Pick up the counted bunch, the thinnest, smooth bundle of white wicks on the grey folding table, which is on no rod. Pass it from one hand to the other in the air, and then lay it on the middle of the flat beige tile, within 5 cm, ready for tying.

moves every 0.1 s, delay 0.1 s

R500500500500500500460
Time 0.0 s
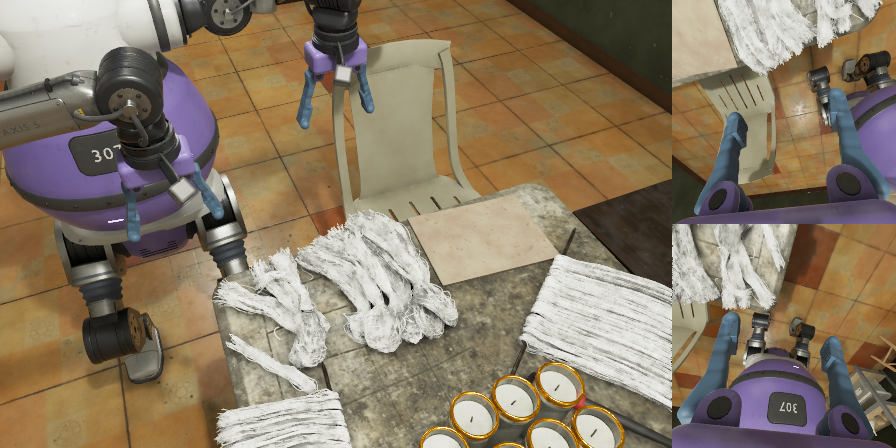C547 R442630380500600500407500464100e363585367 L499624435500600500407500464100e524575510

R503506497499498499460
R507515493498494499460
R510524490498490498500
R512528488497487497469
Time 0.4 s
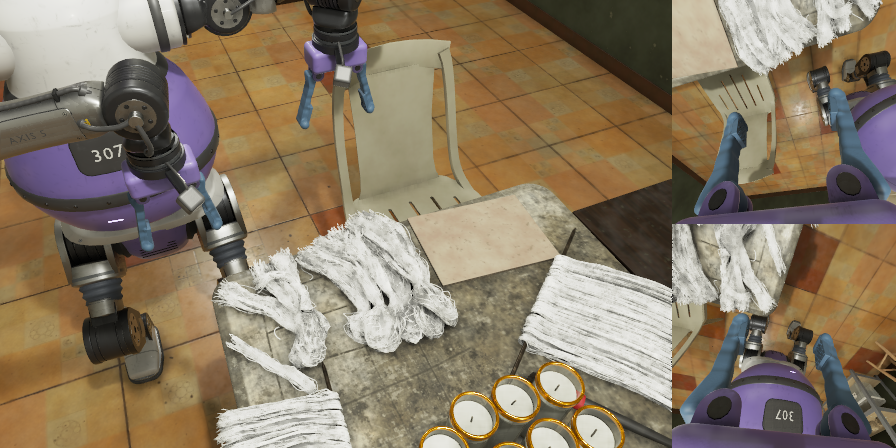C547 R444634378501600498409500458068e364587367 L499624435500600500407500464100e524575510

R513531487496485497500
R514533487496484496500
R514534487496483496500
R514534488495483496500e504515502
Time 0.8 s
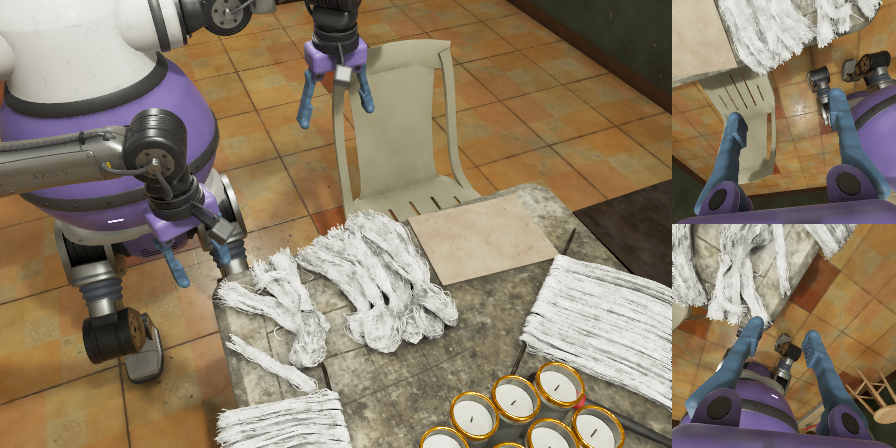C547 R449648372507600494421502438050e366594367 L499624435500600500407500464100e524575510

R514534488495483496500e502514502
R513534488496484496500
R511533490497486496500
R510531492497488497500
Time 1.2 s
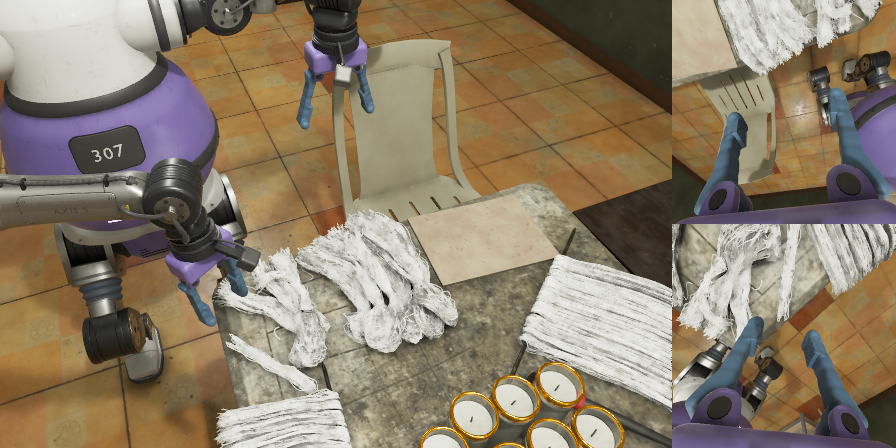C547 R455664367514599490440501420050e368602368 L499624435500600500407500464100e524575510

R508526494497492498500
R505520497
R502512498
hold
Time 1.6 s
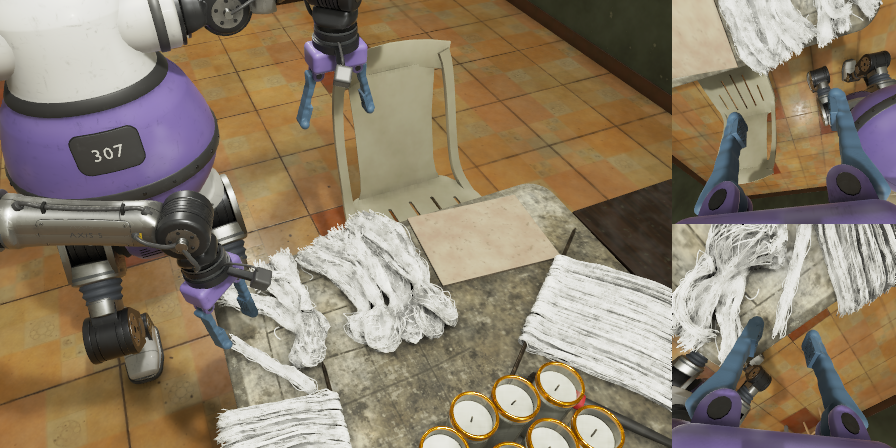C547 R458674365517598489448500415050e369609370 L499624435500600500407500464100e524575510

hold
R501502500
R503512499
R504524498
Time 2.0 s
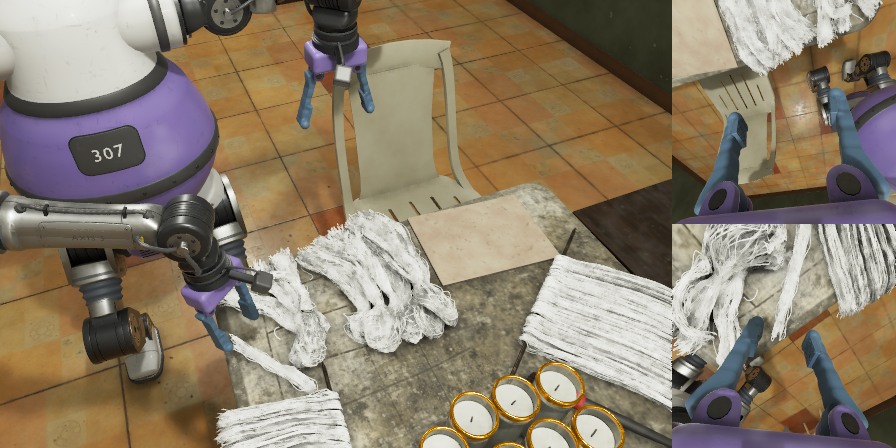C547 R459676364518598489447500415050e369609370 L499624435500600500407500464100e524575510

R505529497e508512508
R505527497
R504521498
R502515498
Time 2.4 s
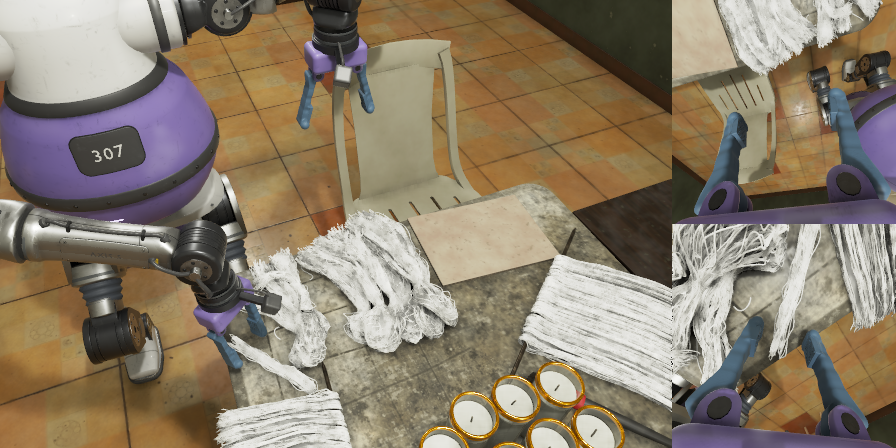C547 R461688363517598489447500415050e373615374 L499624435500600500407500464100e524575510

R501508499
hold
R500500500
hold
R500500500500500500460 L500500500500500500460
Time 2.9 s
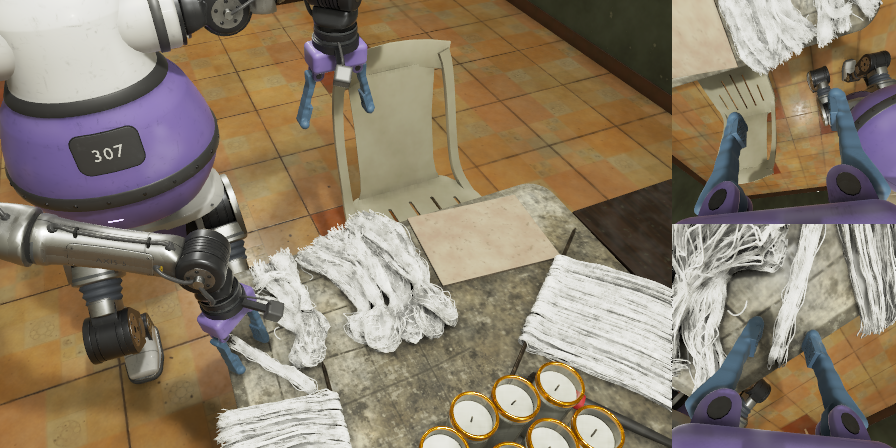C547 R461691363518598489447500415050e374617375 L499624435500600500407500464100e524575510

R500500500500500500460 L500500500500500500460
R500500500500500500460 L500500500500500500460
L500500500500500500460
R500500500500500500469 L500500500500500500474
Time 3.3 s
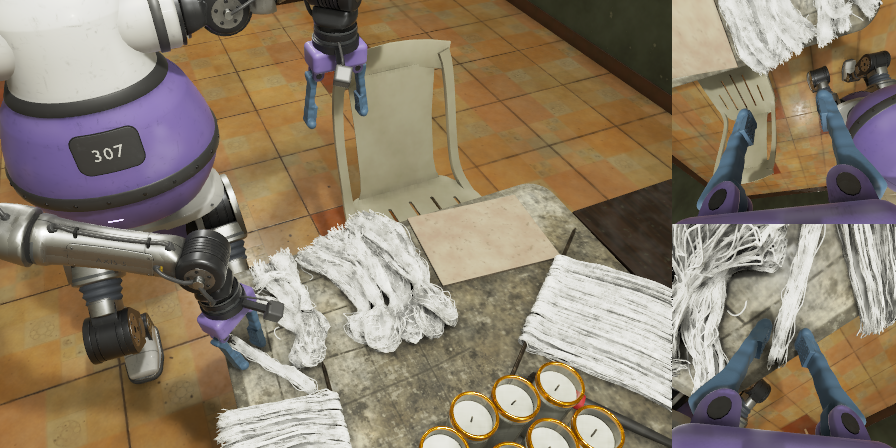C547 R461691363518598489447500415018e374617375 L499624435500600500407500464062e524575510

hold
hold
hold
R500499500 L500501499
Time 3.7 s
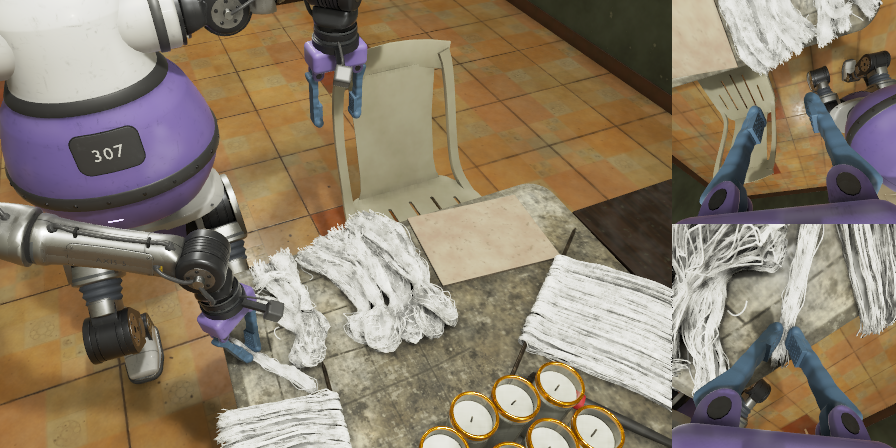C547 R461691363518598489447500415005e374617375 L499624435500600500407500464050e524575510

R500491500 L501505493497498502500
R500483500 L502508486494495503500
R500476500 L502512480492493505500
R501471500 L502514477490491506500
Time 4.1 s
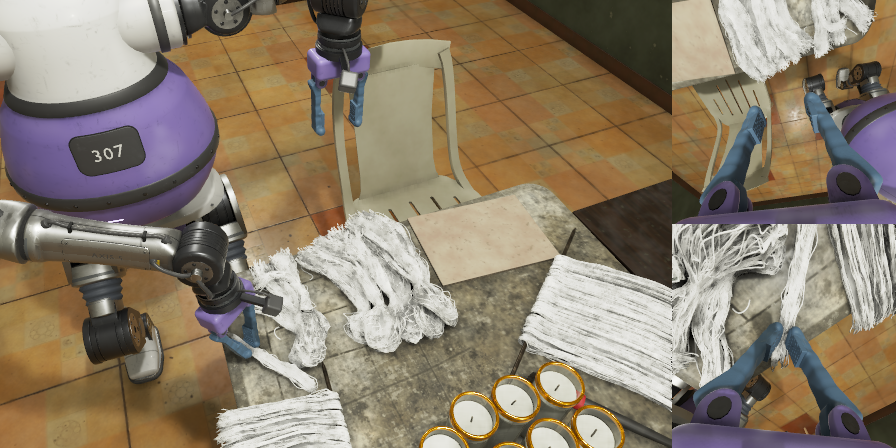C547 R461685363518598489448500415005e373615374 L499626430497600494409494459050e525577510

R501466501 L502514476488490507500
R503462503501500498500e498480494 L503514475486489507500
R508463509502501495500e498480495 L503514474486489507500
R514466515502502492500 L502514475486489507500
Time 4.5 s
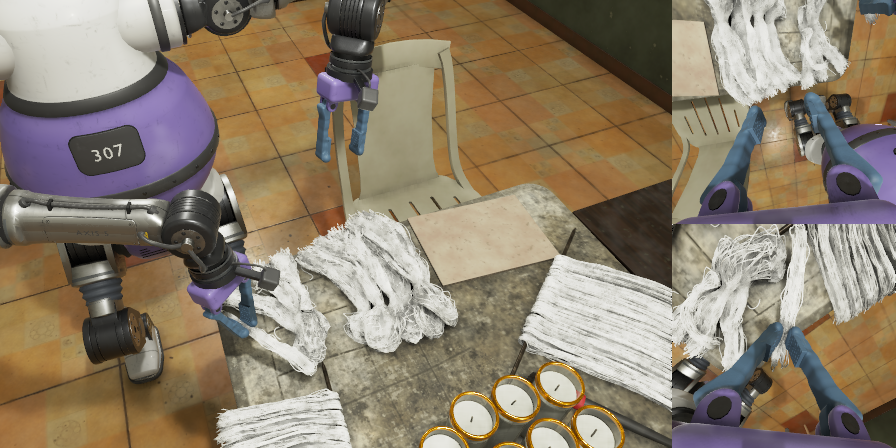C547 R462670364520597490447502415005e372608372 L500633419488596475418476448050e526586511

R520474521502502490500 L503514476487489508500
R525481526503502488500 L503513476487489508500
R528489530503502488500 L503513475486489507500
R529494531503502488500 L502514475486489507500
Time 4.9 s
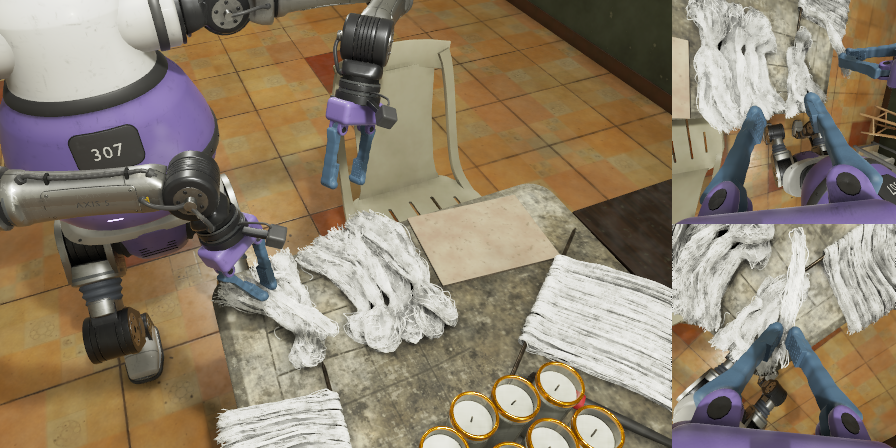C547 R472659374535593492446513417005e372604372 L501639409483587454431456442050e527599512

R527497529503502489500e511503508 L503513475487489507500
R524498526503502490500e511504508 L503513475488490507500e498517499
R520497522502502492500e509505508 L503512477489491506500e498517499
R517498519501501494500e508504507 L504511480490492505500e496520498
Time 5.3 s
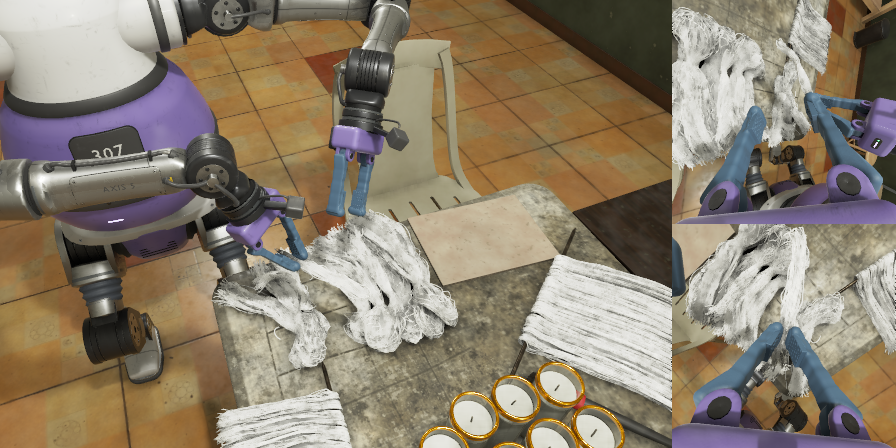C547 R484658386549587494446525420005e377606375 L502645398482575436447438442050e525610512

R513499514501501495500 L503509484492494504500e496520497
R510499510 L502507487494495503500e497516497
R505499505501500498500 L501504493e498509497
L500501498
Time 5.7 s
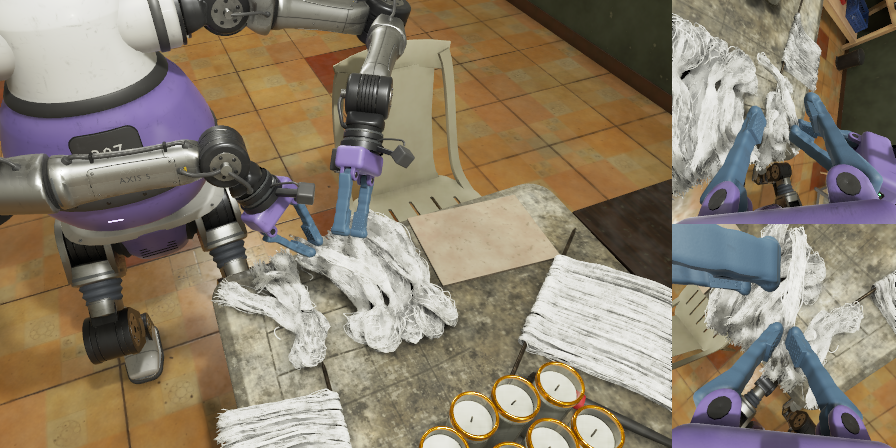C547 R489657392554584495447529421005e381608378 L503649391484567427455429445050e524618511

hold
hold
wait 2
L500506494
L499512487
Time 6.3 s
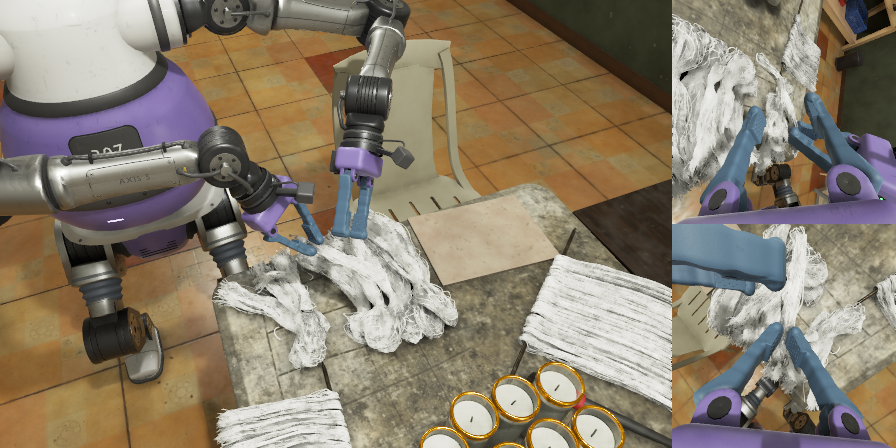C547 R489657392555584495447530421005e381608378 L503649391485566427455429445050e524619510

L498514484
L498513485
L499510488
L499507492
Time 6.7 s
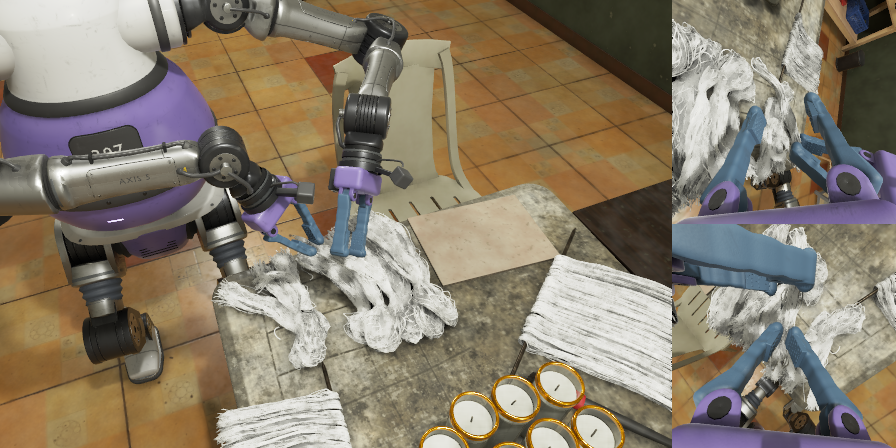C547 R489657392555584495447530421005e381608378 L503655385484567427455429445050e522629504

L499504496
hold
hold
hold
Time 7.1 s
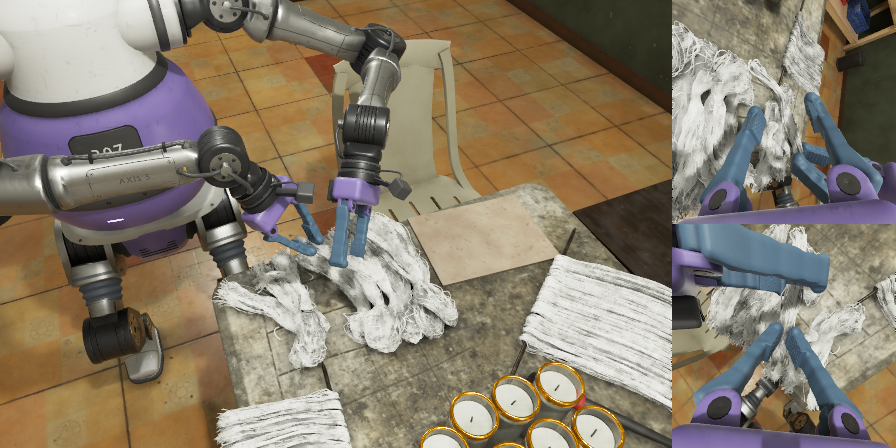C547 R489657392555584495447530421005e381608378 L502657382485567427455429445050e521631501

L500500500500500500460
L500500500500500500460
L500500500500500500460
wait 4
L500500500500500500466
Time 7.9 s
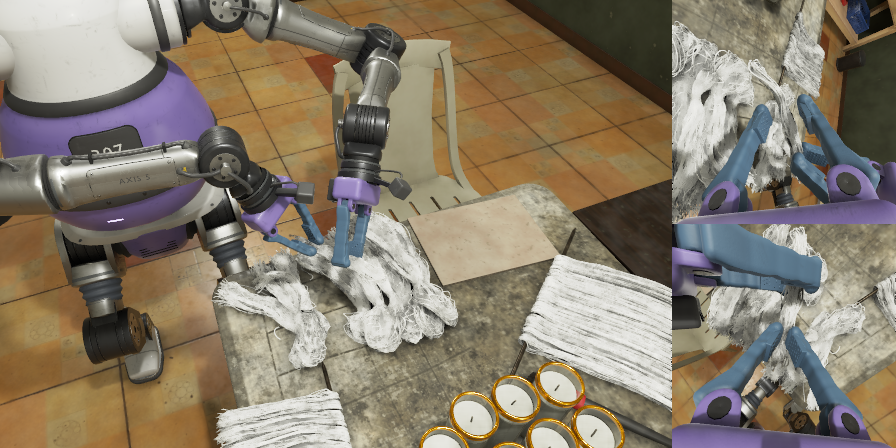C547 R489657392555584495447530421005e381608378 L502657382485567427455429445021e521631501

hold
hold
hold
hold
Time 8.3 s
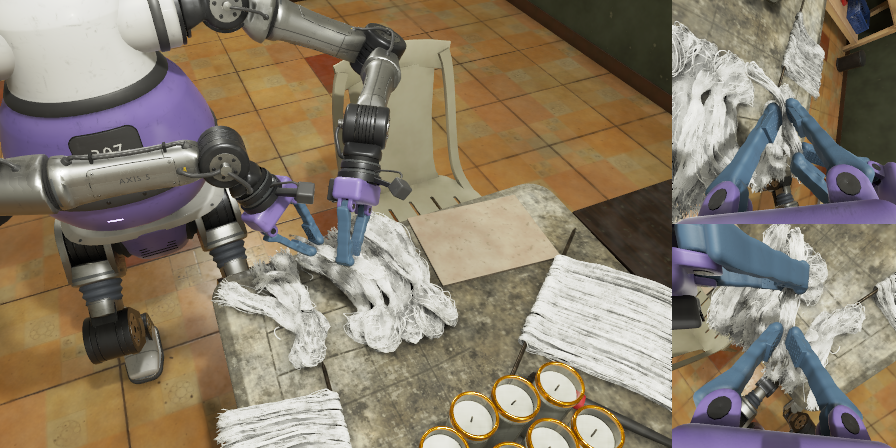C547 R489657392555584495447530421005e381608378 L502657382485567427455429445005e521631501

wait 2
R500500500500500500540
R500500500500500500540
R500500500500500500540
R500500500500500500534
hold
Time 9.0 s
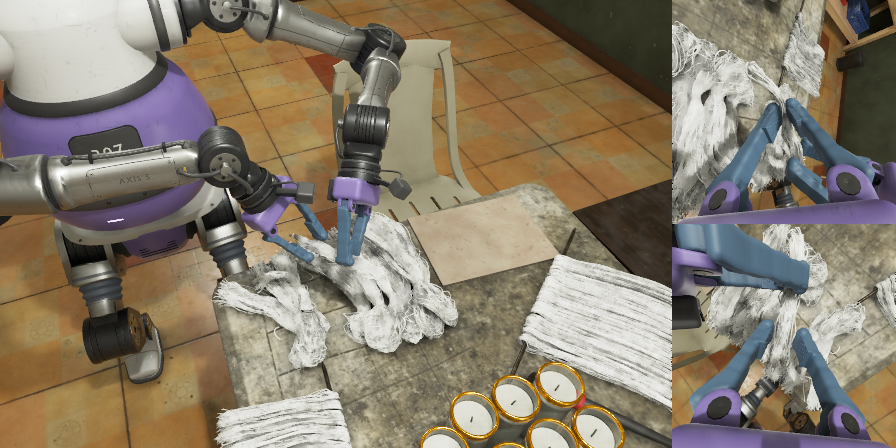C547 R489657392555584495447530421038e381608378 L502657382485567427455429445005e521631501

hold
R497495501 L505500502
R491486501 L513500507
R484479503 L522500513501500499500
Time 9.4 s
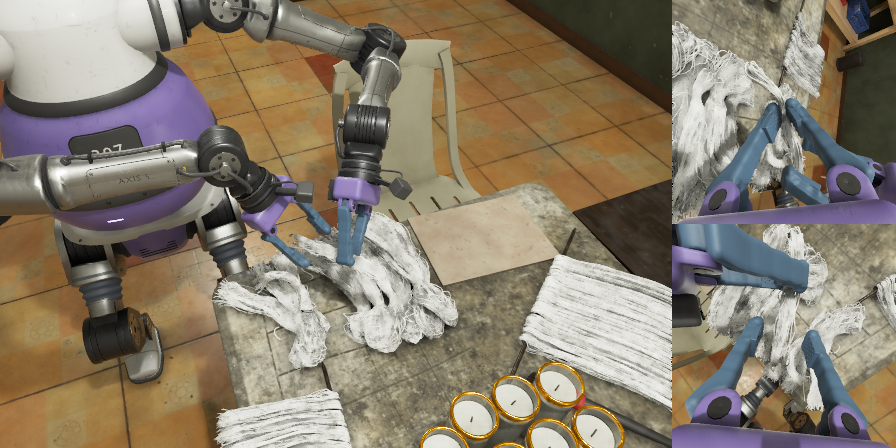C547 R489656392555584495447530421049e380608378 L503657383485567427455429445005e522631502

R478477506 L528501518503499498500
R476478509 L535503522506499496500
R476482511 L540503525509498494500
R478488511500500501500 L543503527511498493500
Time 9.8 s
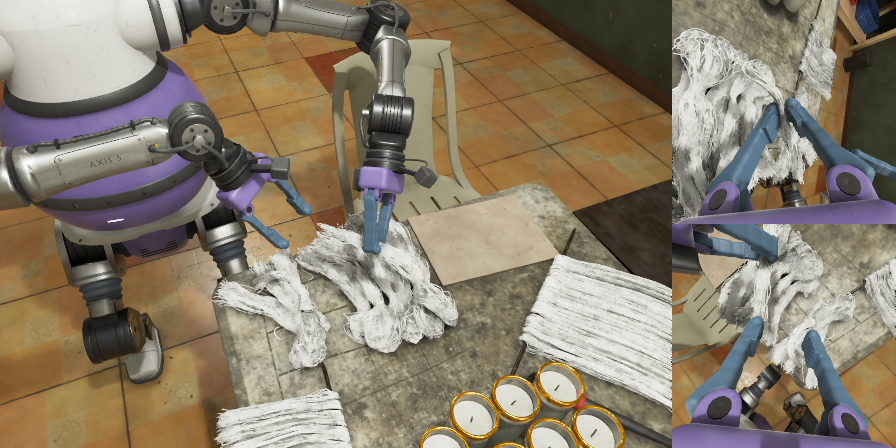C547 R480646395555583495447530421049e374603372 L515657390488570430453433442005e524620509

R482492510e491491493 L544503527512498492500e504467507
R489495507 L544503527513497491500e501484505
R496498503 L544503528513497491500e500491503
L544503529514497491500e501488501
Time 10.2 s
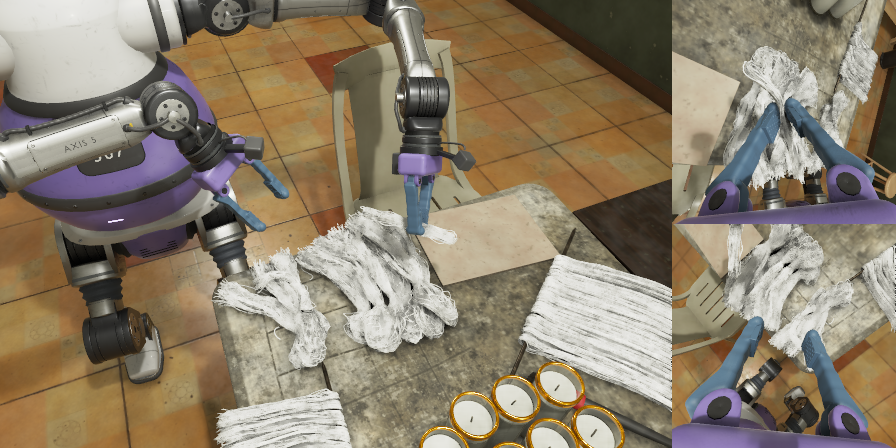C547 R472642399555584495447530421049e369600369 L535658402499582443449451430005e526607512

L544503528514497490500
L544507527513497490500
L544513526513497491500
L541519523513497492500
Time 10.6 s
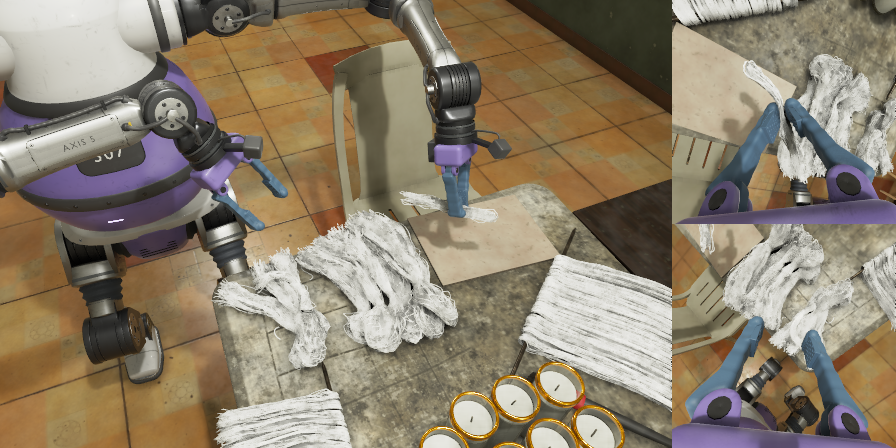C547 R472642399554584495447530421049e369600369 L555660414513591460446473420005e526601512

L537525518512498492500
L531533513510498493500
L524537508507499494500
L516536504504499496500
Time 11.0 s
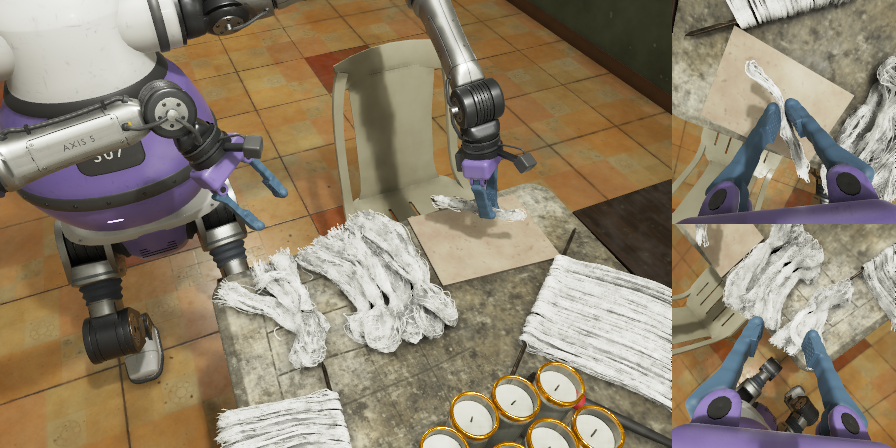C547 R472642399554584495447530421049e369600369 L572672422526594478447495415005e528582499

L510532501
L507526500
L504519500500500500500
L502511500
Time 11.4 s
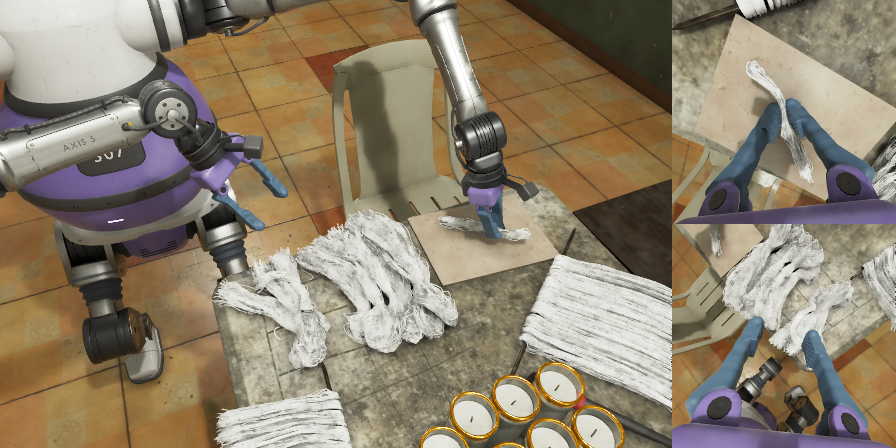C547 R472642399554584495447530421049e369600369 L577686423529594482448500415005e530584487

L500504499
hold
hold
L500500501500500500540
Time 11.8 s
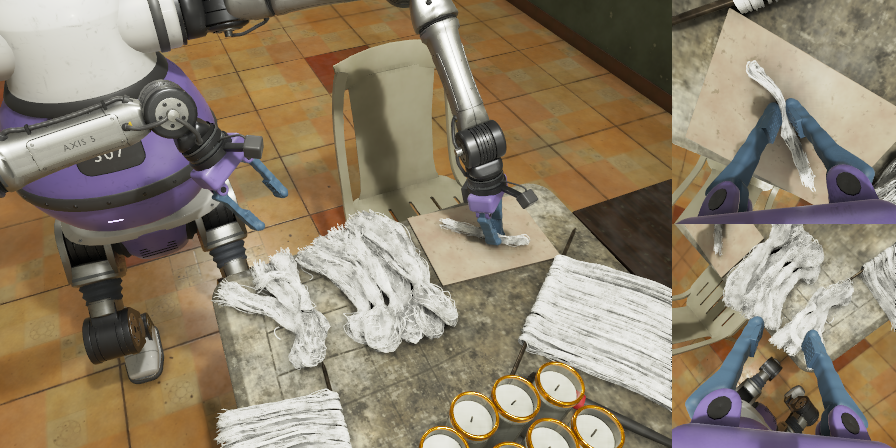C547 R472642399554584495447530421049e369600369 L578689422529594482448500415005e530585484

L500500501500500500540
L500500500500500500540
L500500500500500500533
hold
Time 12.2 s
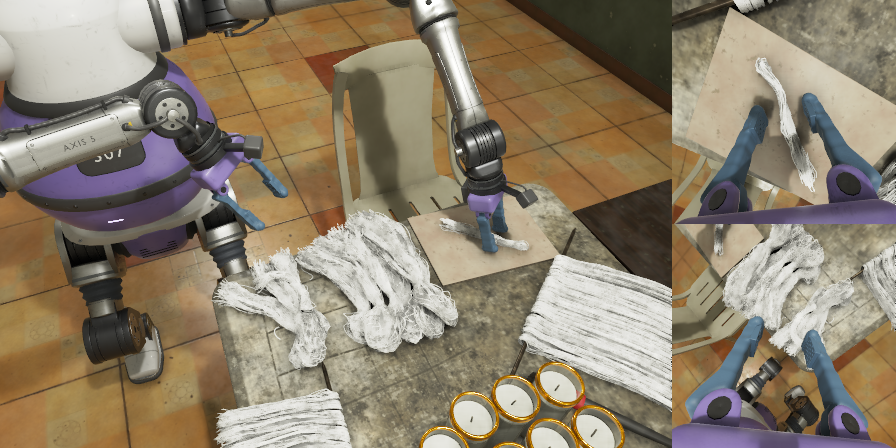C547 R472642399554584495447530421049e369600369 L578689422529594482448500415045e530585485

hold
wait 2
L500499500
L497489502
L493477504
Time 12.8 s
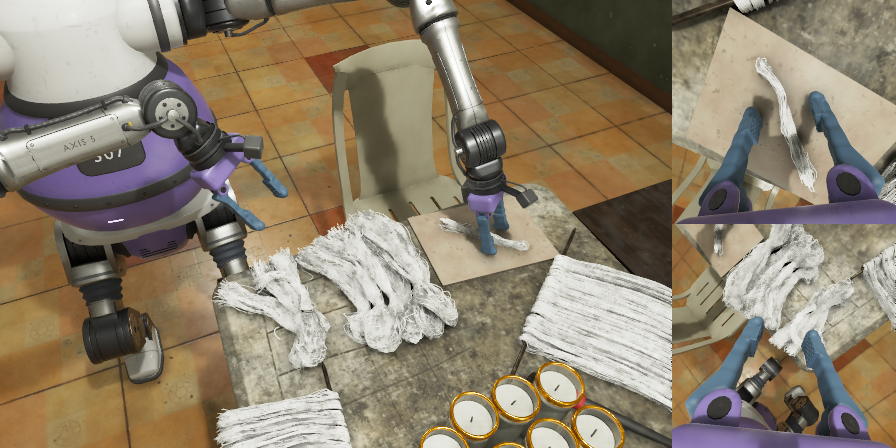C547 R472642399554584495447530421049e369600369 L578688423529594482448500415060e530585485

L490467506
L489462508e496499537
L488462508
L488465507e494499529
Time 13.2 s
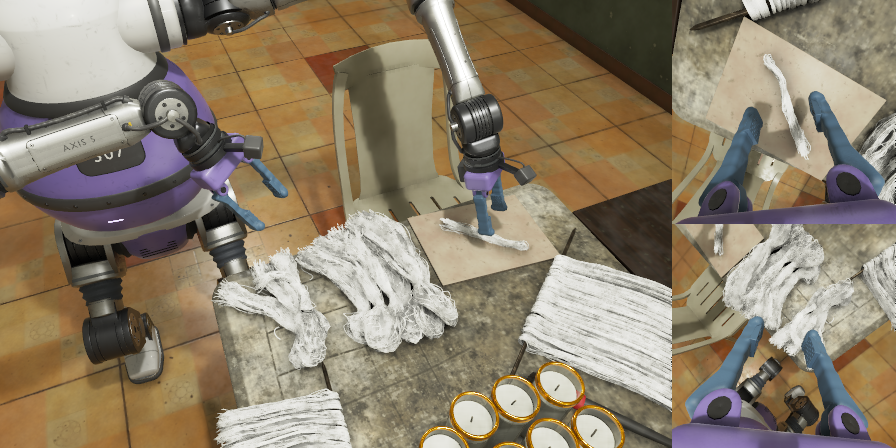C547 R472642399554584495447530421049e369600369 L574675425529594481448500415060e529582498

L490470506501500500500
L493476505
L496486503
hold
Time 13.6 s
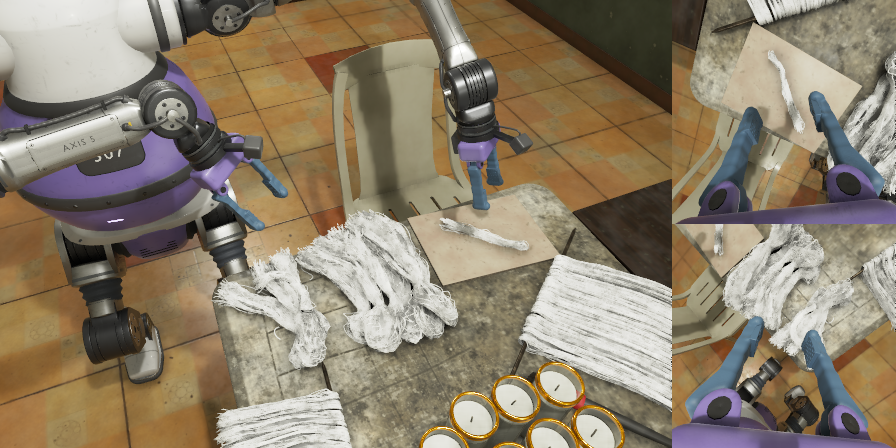C547 R472642399554584495447530421049e369600369 L569662428529594482447500415060e526580507

hold
L500500500
hold
hold
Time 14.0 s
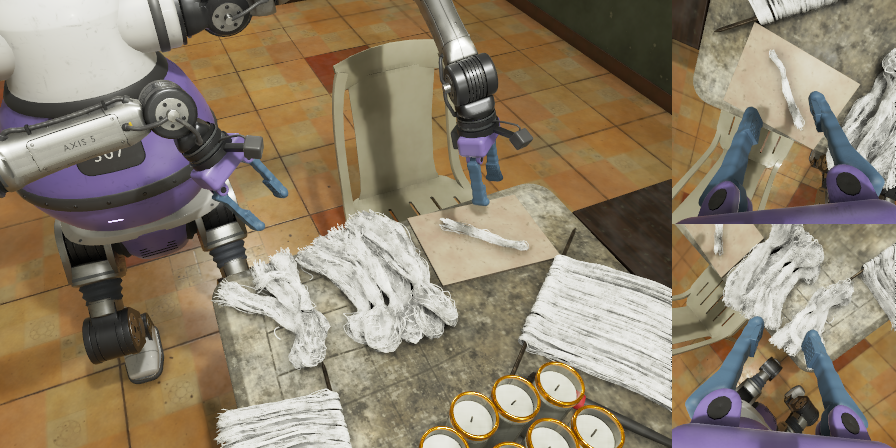C547 R472642399554584495447530421049e369600369 L569661428529594482448500415060e526579508

hold
hold
hold
hold
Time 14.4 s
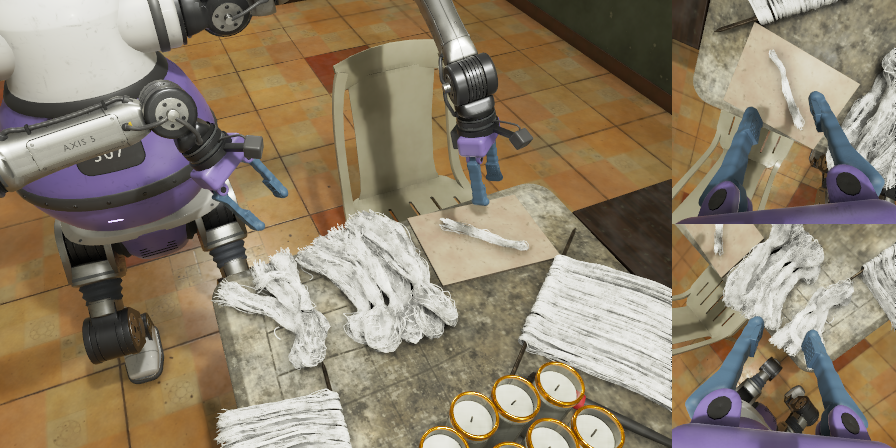C547 R472642399554584495447530421049e369600369 L569660428529594482448500415060e526579507

hold
hold
hold
hold
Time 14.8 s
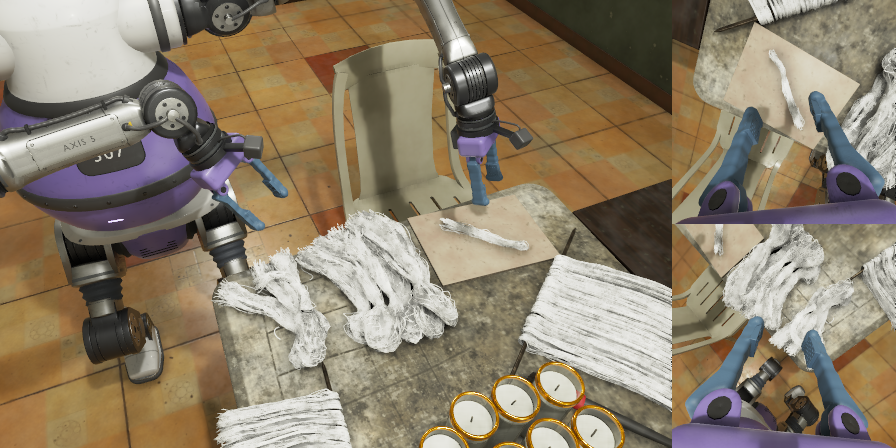C547 R472642399554584495447530421049e369600369 L569660428529594482448500415060e526579507

done
